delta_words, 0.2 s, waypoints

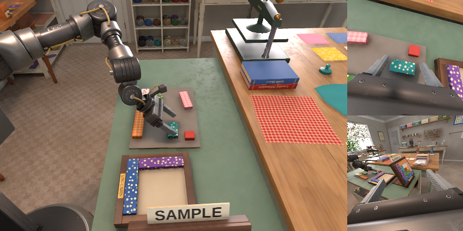R -303 388 -110, 86 7 51, 51 -12 -85, 110. L -2 621 612, 70 71 1, 1 0 -100, 87. Base. Camera 681, 0 69 73, 100 0 0

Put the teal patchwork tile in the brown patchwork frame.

R right 0 L left 1 down 12 away 1 ccw 1 B500500500
